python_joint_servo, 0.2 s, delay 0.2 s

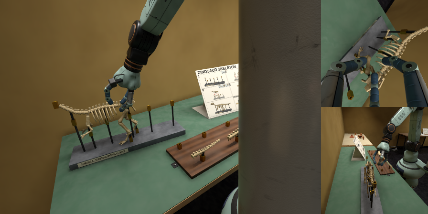R joints -19 2 121 30 24 -17, 438 210 221, 37 37 -85, 90 9 43, 38, tips 0 -27 147, 24 14 146, -23 14 146. Torso joints 284. Base. Camera -91 310 408, 82 -43 -39, -50 -86 -9
arm.servo_j([-0.324, 0.039, 2.112, 0.524, 0.419, -0.303])
arm.gripper.move(0.038)
arm.move_thumb(0.000, -0.027, 0.147)
arm.move_index(0.024, 0.014, 0.146)
arm.move_middle(-0.023, 0.014, 0.146)
torso.move(0.284)
base.move(0.000, 0.000, 0.000)

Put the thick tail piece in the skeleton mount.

arm.servo_j([-0.195, -0.025, 2.182, 0.322, 0.557, 0.209])
